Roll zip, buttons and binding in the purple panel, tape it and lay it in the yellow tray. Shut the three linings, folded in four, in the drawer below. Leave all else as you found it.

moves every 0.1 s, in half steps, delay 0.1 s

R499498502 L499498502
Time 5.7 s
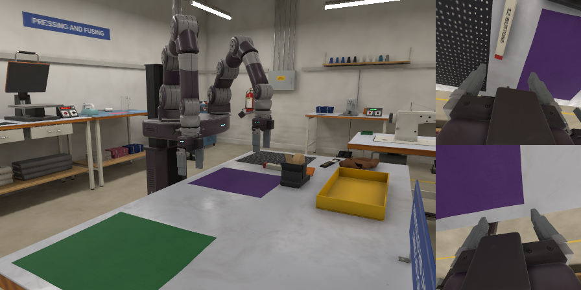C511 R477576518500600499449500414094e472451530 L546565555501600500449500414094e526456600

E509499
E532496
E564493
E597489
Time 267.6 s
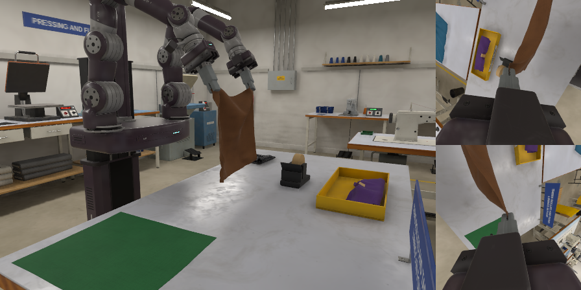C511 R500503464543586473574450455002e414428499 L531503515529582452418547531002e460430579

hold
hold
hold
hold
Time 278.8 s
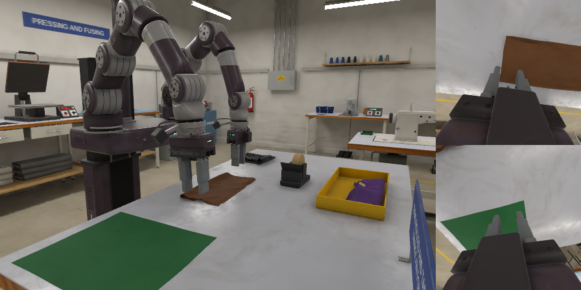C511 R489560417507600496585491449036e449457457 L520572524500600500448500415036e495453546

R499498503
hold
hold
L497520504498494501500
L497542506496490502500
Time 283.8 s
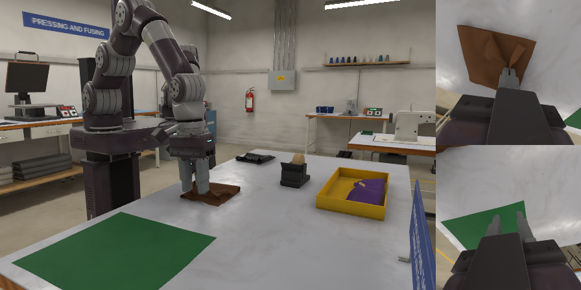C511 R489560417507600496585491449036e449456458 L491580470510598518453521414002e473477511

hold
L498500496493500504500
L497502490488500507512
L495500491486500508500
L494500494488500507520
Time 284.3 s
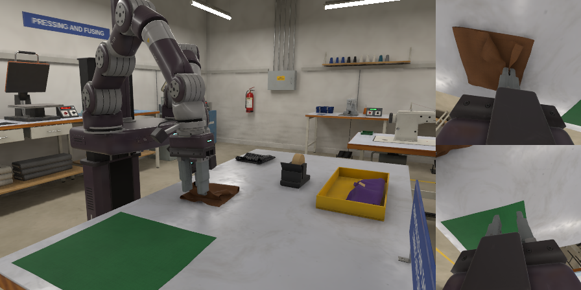C511 R489560417507600496585491449036e449456458 L490581469507599512453514413014e474477512

L495498496493500504500
L496500497
L493504488
L487506480
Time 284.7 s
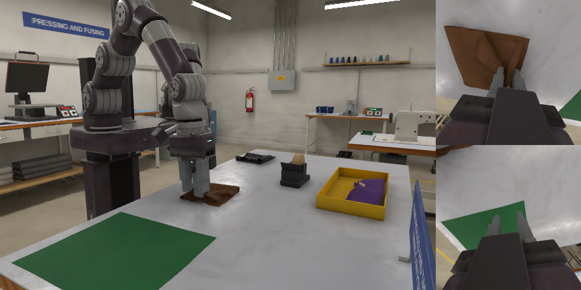C511 R489560417507600496585491449036e449456458 L490581467505600508452509413022e474476513

L485504476
L485500476
L487482480498500501500
L491464487
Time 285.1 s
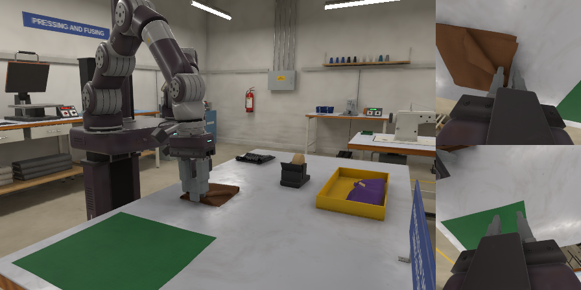C511 R489560417507600496585491449036e449456458 L486582462505600508452509413022e472480510

L500454500496492500500
L510452515492484498500
L520454532492482498500
L525462546492480498500
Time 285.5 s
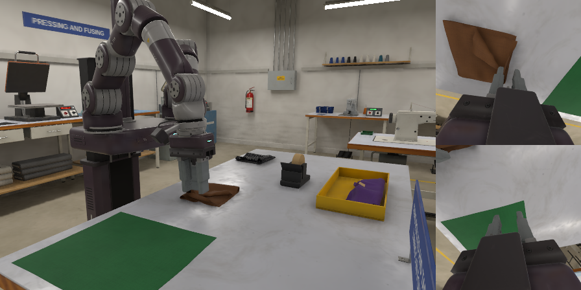C511 R489560417507600496585491449036e449456458 L487572462505600504459506409022e472473513

L529474553492478498500
L531482558492478498500
L528486556492480498500
L524488548492482498500e511466528
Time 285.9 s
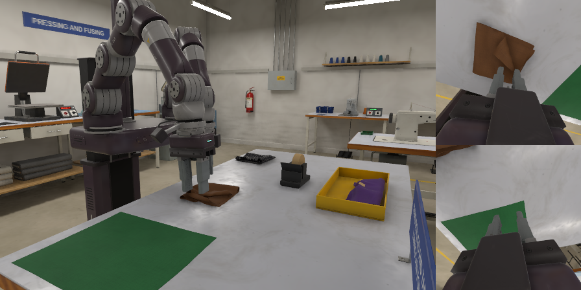C511 R489560417507600496585491449036e449456458 L494567473506600498474499403022e475462522

L514492531e506480515
Le501496502
hold
hold
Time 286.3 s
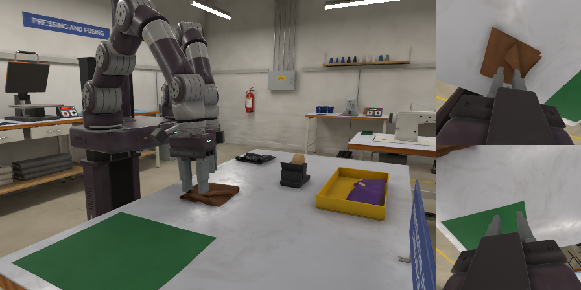C511 R489560418507600496585491449036e449456457 L497566478507600495480497402022e476457526

L499508510501490502478
L501518518499482503500
L501524522498478505500
L502526524498476505500
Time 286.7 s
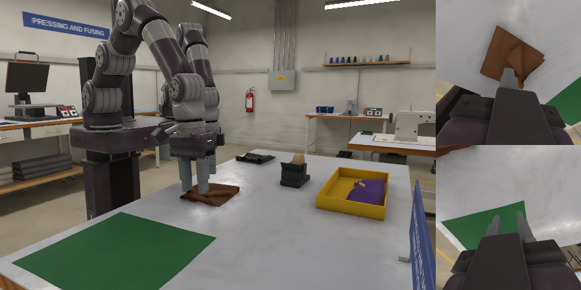C511 R489560417508600496585491449036e449456457 L497569480506600496489497401000e477458526

L500528525500474504500
L501526522500476504500
L500524521498478505500
L501524518498480505500
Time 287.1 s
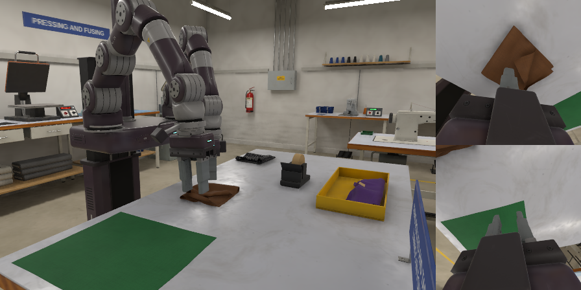C511 R489560417508600496585491449036e449456457 L497575485502600497508496400000e479460525

L500532509500488504500
L501536497
L503524480
L504508466499500498500
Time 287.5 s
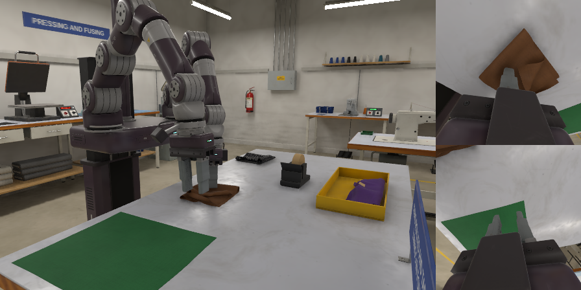C511 R489560417507600496585491449036e449456457 L497582485500600497515497401000e482465523

L505500454
L505498450
L503496467
L501496490
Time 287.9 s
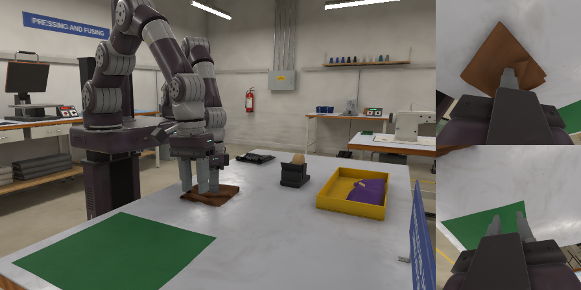C511 R489560417508600496585491449036e449456457 L498583475501600497515497401000e482470519

L501498502
hold
hold
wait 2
L502498504
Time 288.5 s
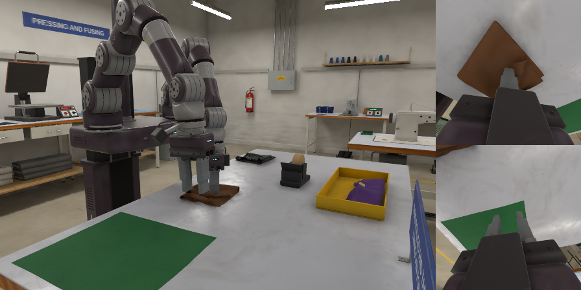C511 R489560417507600496585491449036e449456457 L499583474501600497515496401000e482471518

hold
hold
hold
L502496474
L506496444
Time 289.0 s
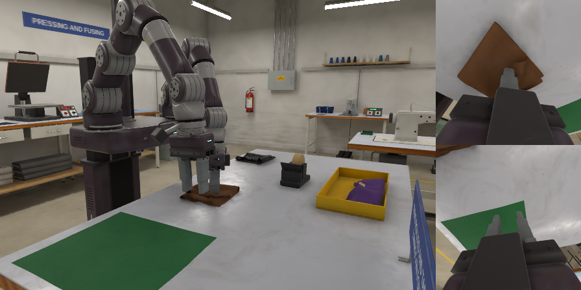C511 R489560417507600496585491449036e449456457 L499583475501600496515496401000e482471518

L507498433
L508498434
L508496439
L507492446
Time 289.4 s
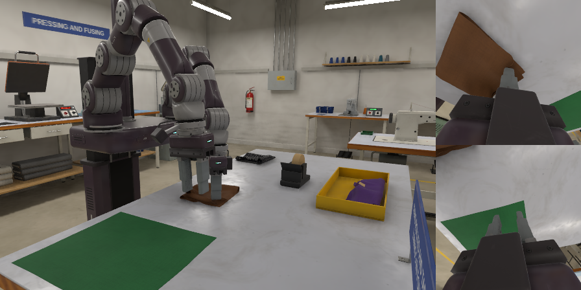C511 R489560417507600496585491449036e449456457 L500582461501600497515497401000e482479513

L505480459
L502464474498502501500
L499456498499512498500
L499454519499522494500
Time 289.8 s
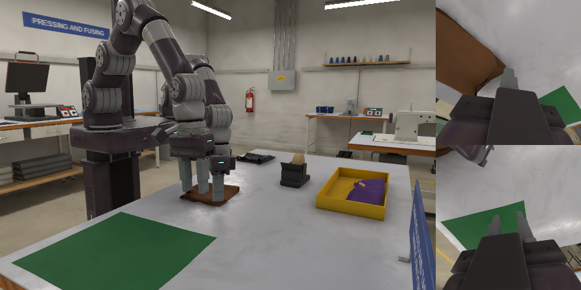C511 R489560417507600496585491449036e449456457 L502578451501600497515497401000e482485510

L501456536499528494500
L505458547501530493500
L512464555501530493500
L517470557501530493500
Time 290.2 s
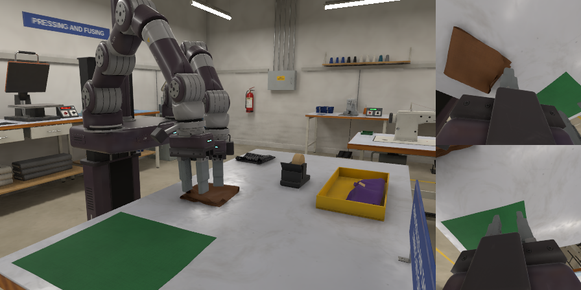C511 R489560417507600496585491449036e449456457 L502569457505600496495496400000e480473515

L519476556501528493500
L513480550502524495500
L507488530501516497500
hold
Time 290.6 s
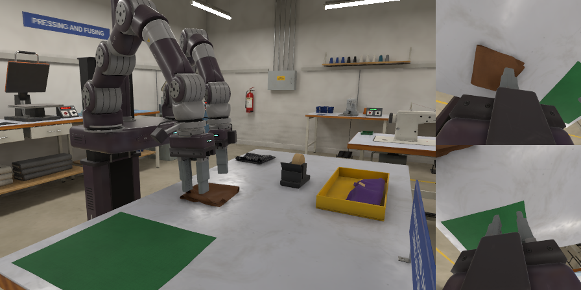C511 R489560417507600496585491449036e449456457 L506564468509599494474497403000e480462522

L500498504502500499500
L499498503
hold
R500498504 L502498504500502500536
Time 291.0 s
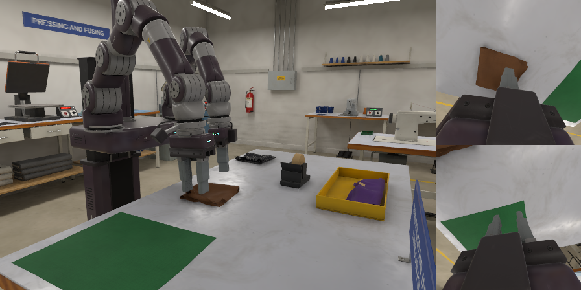C511 R489560417507600496585491449036e449456457 L506563469509599495472498404000e480462523

R507500508 L508498507500512500500
R511502512 L514500509500522500500
R514502513500498500500 L516502509502526499500
R516502512 L517502511502528499500
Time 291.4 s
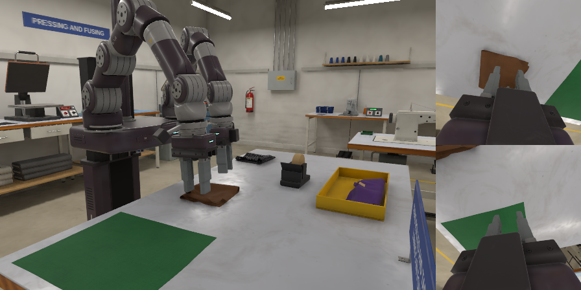C511 R491560419507600496585491449036e450456458 L508563470509599494463498407036e481462524

R517502514500498500500 L520500512502530499500
R515502515 L520500512502530499500
R515504515500498500500 L520502512502530499500
R517504516 L518502513502530499500
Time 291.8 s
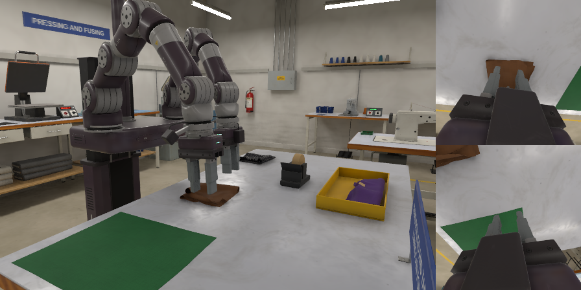C511 R494561421507600496586492450036e452457459 L512564472508600494444500417036e484462524

R517504516500498500500 L520502512502532499500
R517502516501498502500 L521502514504534498500
R517504516501498502500 L521502514504534498500
R518504517500496500500 L523502513503534501500
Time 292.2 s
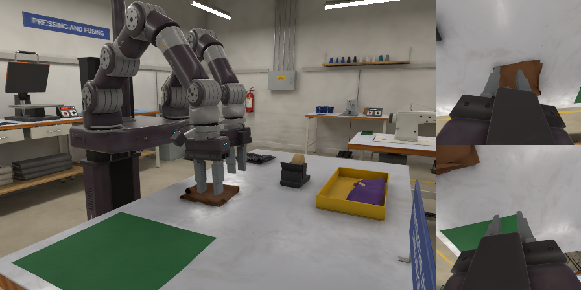C511 R498563424507600496587493451036e455459460 L517565474507600494425502434036e487463525

R518504517 L523502513503536501500
R520504516500498500500 L523500513502536499500
R520504516 L524500514501536497500
R517504516500498500500 L524502514504536498500
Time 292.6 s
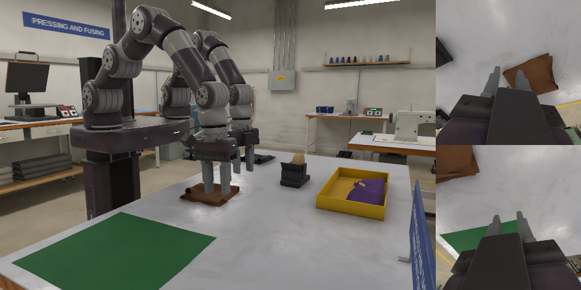C511 R503564427506600497588493453036e458461461 L522566477506600495410503456036e490464526

R518504517 L521502514504536498500
R518504517500498500500 L521502514502536499500
R517504516500496500500 L521502514502536499500
R517504516 L523502513502534499500
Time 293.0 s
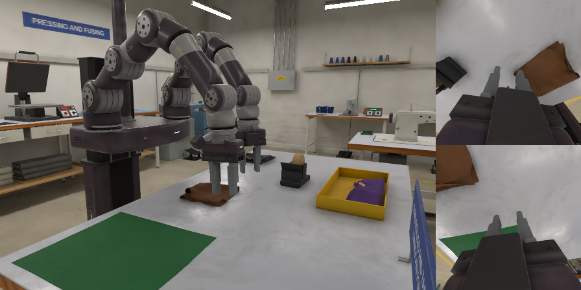C511 R507565430506600497589493454036e461463463 L527567479505600496402504483036e493465527

R517504516500498500500 L522502511502532499500
R517504514500498500500 L520502512502532499500
R517502514500498500500 L520502512504530498500
R517502514 L517500511504530498500
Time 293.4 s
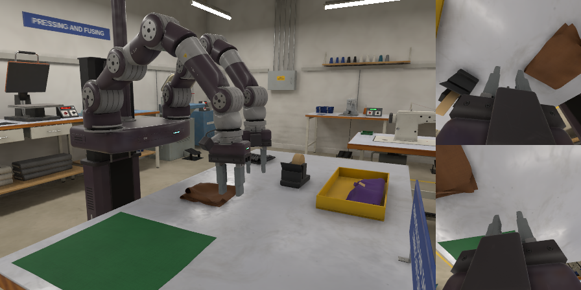C511 R511567433506600497589494456036e463465464 L532567481504600496401505509036e496467528

R514504513500498500500 L517500511502530499500
R514504513 L517500511502528499500
R514502513501498502500 L517502511502526499500
R513502511 L516502509502524499500
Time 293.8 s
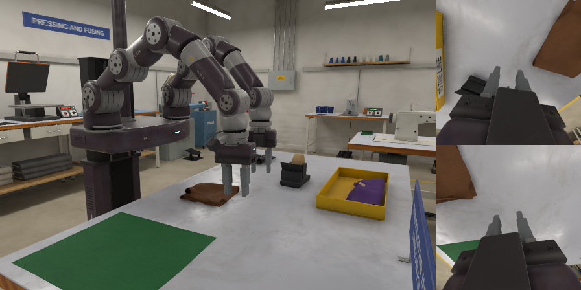C511 R515568435505600497590494457036e465467465 L537568484504600497405505531036e499468529

R507502508 L510500506500516500500
hold
hold
hold
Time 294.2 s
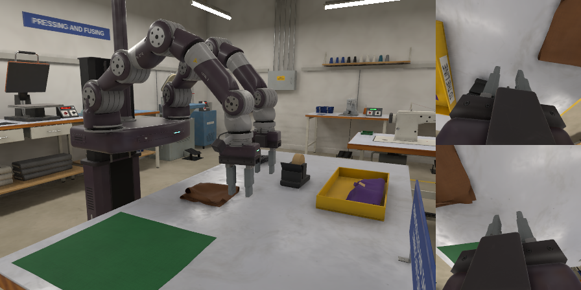C511 R517569437504600498590495457036e467468466 L539568485504600497410505543036e500469529

hold
hold
B500495500
B501485499
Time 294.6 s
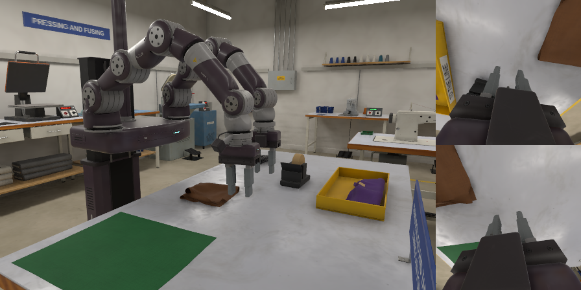C511 R517569437505600498590495457036e467468466 L539568485504600497410505542036e500469529

B501473498
B501463496
B501454496
R496498497 B502447496
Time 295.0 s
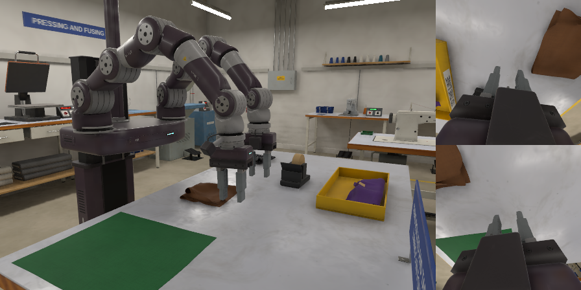C511 R510569425504600498590495457036e461468456 L532568472504600497410505543036e495469519

B502441495
B502437494
B502434494
B502434494
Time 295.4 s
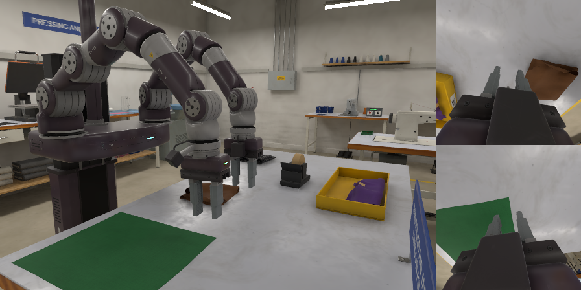C511 R495568400504600498589495455036e447468434 L518568448504600497410505544036e482469496

B502435495
B502439495
B501444495
B501451496
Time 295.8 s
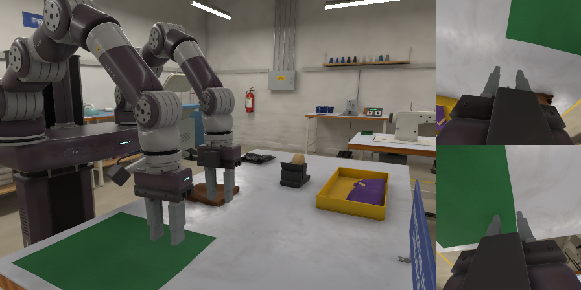C511 R478569374505600498589495454036e431468409 L502568421504600497411505546036e467469471

B502459497
B501469497
B500479498
B500490499
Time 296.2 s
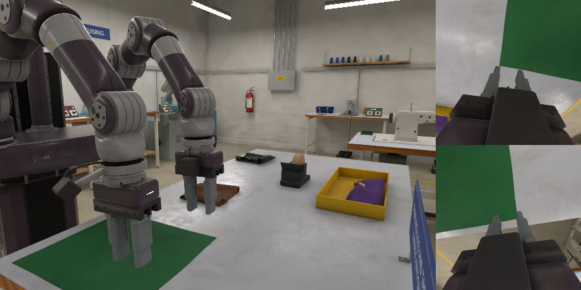C511 R468569359505600498588495453036e420468392 L492568406504600498412505547036e457469454

hold
hold
L499498503
hold
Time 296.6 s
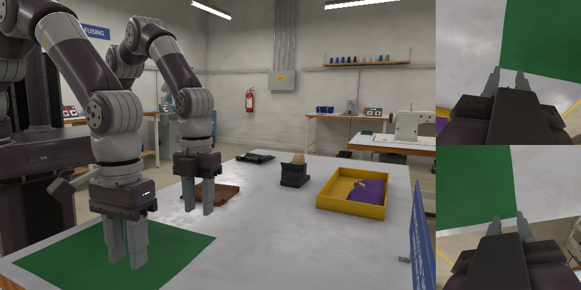C511 R467568359504600498588495453036e419468390 L492568406504600497412505547036e455469452

hold
hold
hold
hold
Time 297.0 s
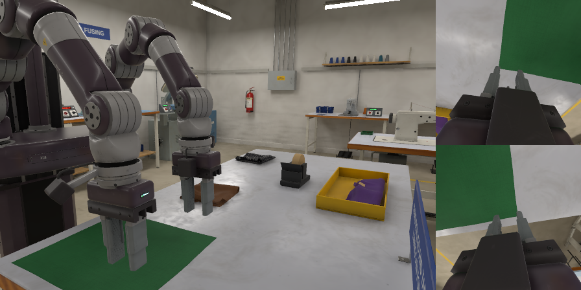C511 R467568359505600498588495453036e419468390 L492568405504600497412505547036e455469452

R504524495504500507500 L508526498504500507500
R509548488506500513500 L515554491507500512500
R511560487503500510500 L515566491
R506558491 L511562495
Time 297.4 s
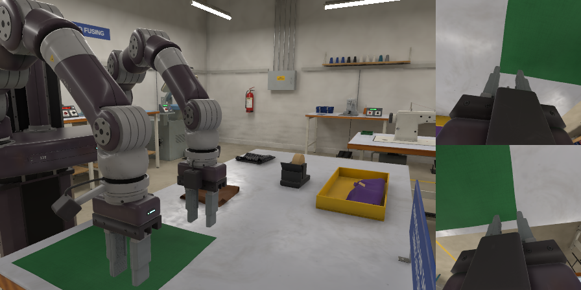C511 R469575357498600501588502453036e422476388 L494576404499600501412498547036e459477449

R498542497 L503546501
R494526501 L498528504
R497512502 L497512502
R499504503 L498504501500500500500
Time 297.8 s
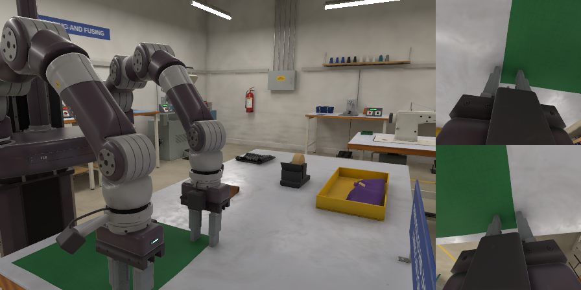C511 R469584356498600501588502453036e424484386 L495585404499600501412499547036e461485447

hold
hold
R493504504 L493504504
R488504507500500500488 L488504507500500500488
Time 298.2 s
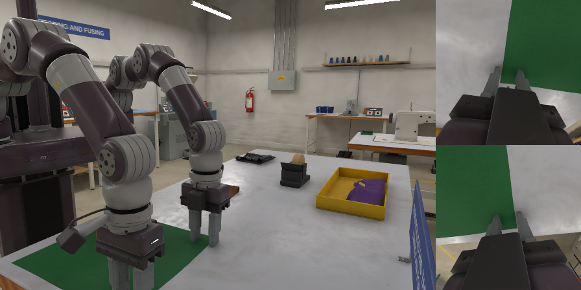C511 R469584356498600500588502453036e424484386 L495585404498600501412498547036e461486447

R485504509 L485504509
R486504508500500500490 L485504509500500500466
R486504508500500500490 L486504508
R486504508500500500492 L489504509
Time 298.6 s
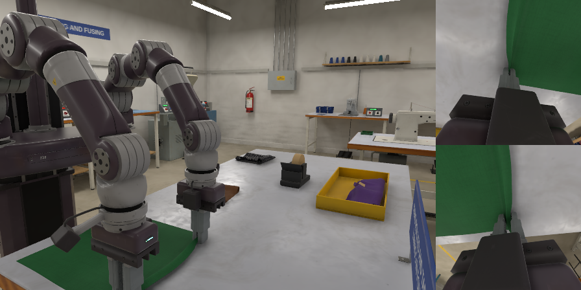C511 R466584357498600500588502453013e423482386 L492585405499600501412498547002e460484447

R490504506500500500493 L491504508
hold
L495504503
hold
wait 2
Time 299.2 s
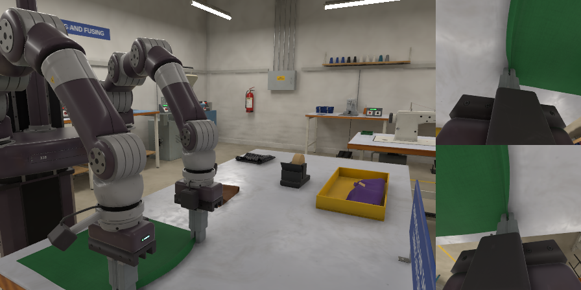C511 R465584358499600500588501453004e423480386 L491585406499600501412499547002e459482448

R490488506 L491486505
R483468510500500500500 L485468509500500500500
R474452516499500498495 L477452516498502497500
R465446524498502497500 L465448524498502497500
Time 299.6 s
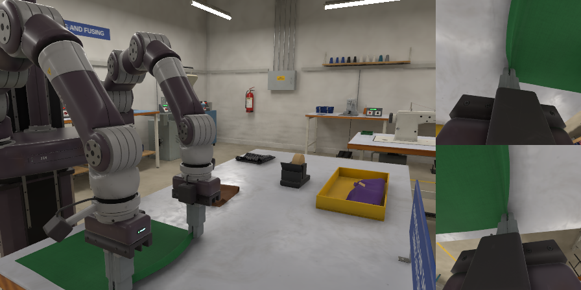C511 R463580359499600500588501453003e421477387 L489581407499600500412499547002e458479449

R455446530497502495500 L457446529498500497500
R445448533 L450448533498500497500
R440450536498500497500 L444452534500502496500
R437456538497502495500 L440458536499502494500
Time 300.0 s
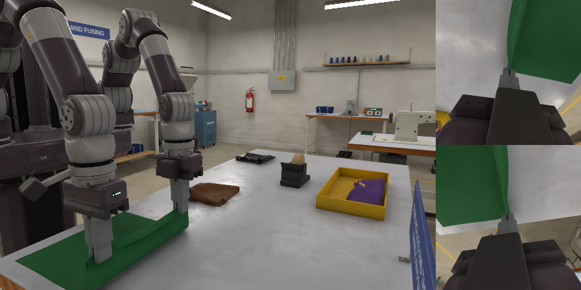C511 R453569365503600498588497452002e414462392 L480570413503600498412503548002e451464454

R435466539497502495500 L440468539497500495500
R434478542497502495500 L440480539497500495500
R434492542497502495500 L441492538499502494500
R435504539497500495500 L440504536499502494500
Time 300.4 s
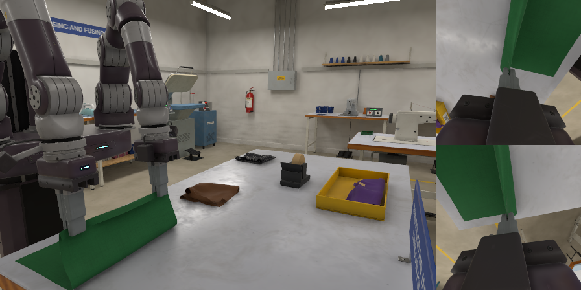C511 R439563374508600495587491451002e404449398 L467564420508600495413509548002e441452461

R436514537499500494500 L442514535497500495500
R438520537499502494500 L445520536497500495500
R446526535498502497500 L450526533498502497500
R453528531498500497500 L457530529498502497500
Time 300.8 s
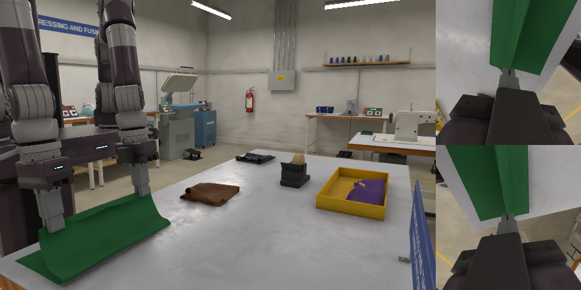C511 R425566382512599493586486451002e398445401 L454567428512599493414514549002e434449463

R457532526498500497500 L462534526498500497500
R460534522498500497500 L465534524498500497500
R466542521498500497500 L473538517498500497500
R475546517 L482544513
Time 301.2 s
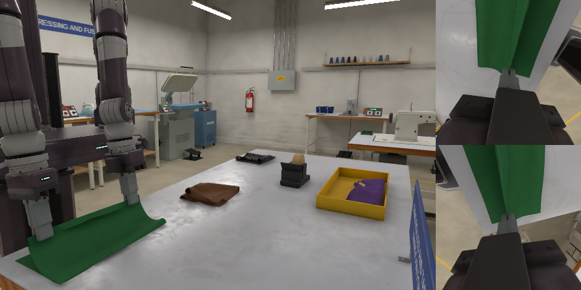C511 R417574386515599492585483451002e391450405 L446575433514599491415516549002e429453464

R486534511 L491532508
hold
hold
hold
